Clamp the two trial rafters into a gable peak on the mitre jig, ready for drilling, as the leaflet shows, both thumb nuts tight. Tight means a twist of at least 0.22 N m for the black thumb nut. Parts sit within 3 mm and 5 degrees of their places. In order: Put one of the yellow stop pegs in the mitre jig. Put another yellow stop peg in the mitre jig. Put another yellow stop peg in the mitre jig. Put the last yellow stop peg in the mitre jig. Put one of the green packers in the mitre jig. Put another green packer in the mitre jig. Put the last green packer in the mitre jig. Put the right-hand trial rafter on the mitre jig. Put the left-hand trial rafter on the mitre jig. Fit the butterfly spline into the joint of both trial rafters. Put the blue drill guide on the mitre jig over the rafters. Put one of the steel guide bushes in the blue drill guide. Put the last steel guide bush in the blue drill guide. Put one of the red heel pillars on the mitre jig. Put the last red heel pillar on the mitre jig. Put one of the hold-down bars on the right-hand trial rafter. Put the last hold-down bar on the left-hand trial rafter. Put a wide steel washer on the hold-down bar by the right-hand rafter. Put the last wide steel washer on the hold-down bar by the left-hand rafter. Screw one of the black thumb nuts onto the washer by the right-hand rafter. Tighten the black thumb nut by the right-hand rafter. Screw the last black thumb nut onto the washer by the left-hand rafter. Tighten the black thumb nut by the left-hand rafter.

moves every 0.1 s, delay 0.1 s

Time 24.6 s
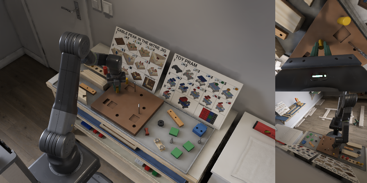C550 R465796503500600500599500513018e430667453

hold
hold
R499494499
R499485499
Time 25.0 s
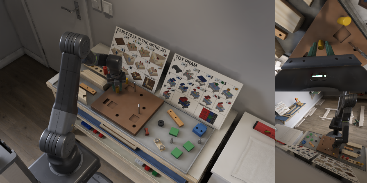C550 R465796503500600500599500513030e430667453

R499477500
R498471502
R491472510500500500516
R482475523
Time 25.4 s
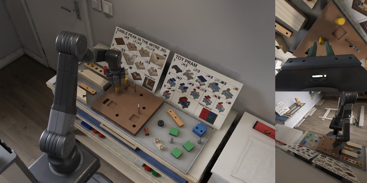C550 R463785505500600500599500513030e427663448

R475481532
R471486537
R470491539
R470494540
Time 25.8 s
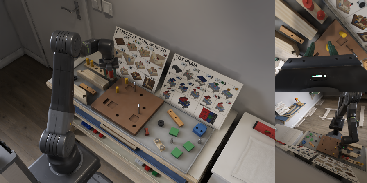C550 R452778521500600500599500513046e421665453

R469495540
R469497539
R469499539
R470501540
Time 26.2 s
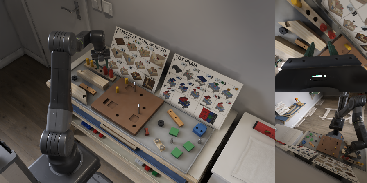C550 R438777539500600499599500513046e414673462

R470502540
R470504539
R471507537
R473511535
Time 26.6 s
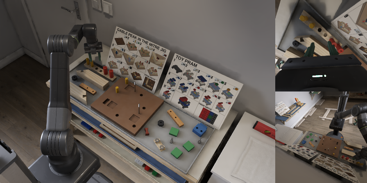C550 R425779557500600499599500513046e408686473

R478514528
R487515516
R494510507
R499504501
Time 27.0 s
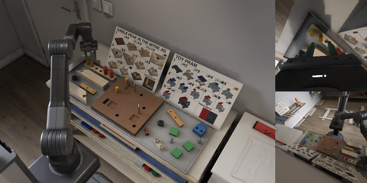C550 R419786566500600500599500513046e404696479

R500500499
hold
hold
R500505499
R499512498
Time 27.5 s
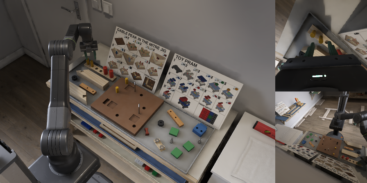C550 R419786566500600500599500513046e404697479

R499518498
R500519499
R501517499
R500511499
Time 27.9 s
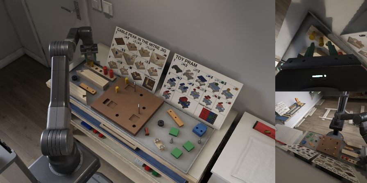C550 R418794566500600500599500513046e404700481

R500505498
hold
hold
R500499499500501500460
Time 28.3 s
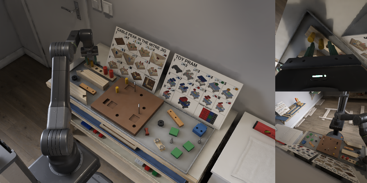C550 R418796566500600500599500513046e404701482

R500499499500501500460
R500499499501500500460
R500498499501500500460
R500498498500500500478
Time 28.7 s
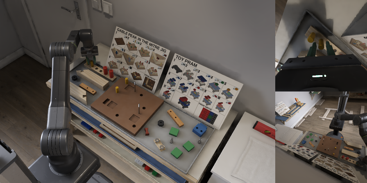C550 R418796566500600500599500512018e404701481

hold
hold
hold
R501489499
R502479497
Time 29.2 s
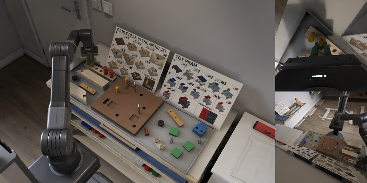C550 R418796566500600500599500512018e404700481

R506473486
R512472472
R517475460
R520481453
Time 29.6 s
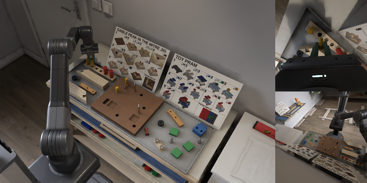C550 R422785558500600501599500512018e407685473

R522487450
R523489448
R523491448
R523493448
